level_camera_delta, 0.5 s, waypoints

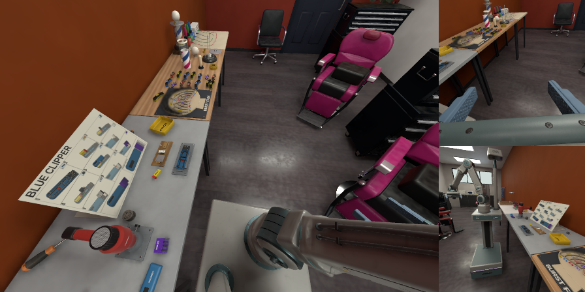R 445 442 101, -26 33 91, 96 0 28, 110. Base. Camera 729, 0 81 59, 100 0 0

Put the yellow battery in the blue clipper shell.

R393553615493429495500 B500500500
